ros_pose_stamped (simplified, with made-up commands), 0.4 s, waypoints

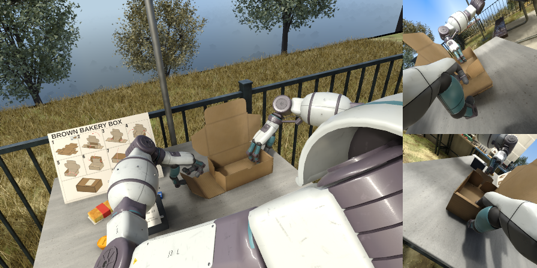R 745 -134 22, 0 2 -100, -3 100 2, 8, tips 22 67 149, 29 93 154, 6 99 154. L 723 231 60, 0 -21 -98, -2 98 -21, 23, tips 23 -28 132, 25 -89 135, 8 -54 93. Base. Camera -52 454 722, 82 -30 -49, -40 -91 -10
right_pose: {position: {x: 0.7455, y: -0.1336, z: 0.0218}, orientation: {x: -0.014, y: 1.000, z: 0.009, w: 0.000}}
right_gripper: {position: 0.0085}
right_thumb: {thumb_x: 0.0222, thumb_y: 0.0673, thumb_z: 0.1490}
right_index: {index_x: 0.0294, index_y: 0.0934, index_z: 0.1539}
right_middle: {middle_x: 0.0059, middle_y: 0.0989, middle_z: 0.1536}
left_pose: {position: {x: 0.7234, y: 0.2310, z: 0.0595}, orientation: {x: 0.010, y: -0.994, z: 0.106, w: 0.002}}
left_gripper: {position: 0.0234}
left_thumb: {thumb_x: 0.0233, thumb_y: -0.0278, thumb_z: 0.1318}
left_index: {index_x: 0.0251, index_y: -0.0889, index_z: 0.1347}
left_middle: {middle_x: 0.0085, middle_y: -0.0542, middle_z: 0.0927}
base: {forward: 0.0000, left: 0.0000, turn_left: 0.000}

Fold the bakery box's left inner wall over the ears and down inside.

right_pose: {position: {x: 0.7450, y: -0.1335, z: 0.0137}, orientation: {x: -0.015, y: 1.000, z: 0.002, w: -0.001}}
right_gripper: {position: 0.0000}
right_thumb: {thumb_x: 0.0223, thumb_y: 0.0721, thumb_z: 0.1468}
right_index: {index_x: 0.0295, index_y: 0.0935, index_z: 0.1545}
left_pose: {position: {x: 0.7241, y: 0.2286, z: 0.0751}, orientation: {x: 0.010, y: -0.991, z: 0.136, w: 0.006}}
left_gripper: {position: 0.0178}
left_thumb: {thumb_x: 0.0243, thumb_y: -0.0338, thumb_z: 0.1318}
left_index: {index_x: 0.0251, index_y: -0.0891, index_z: 0.1347}
left_middle: {middle_x: 0.0085, middle_y: -0.0544, middle_z: 0.0925}
base: {forward: 0.0000, left: -0.0001, turn_left: -0.001}
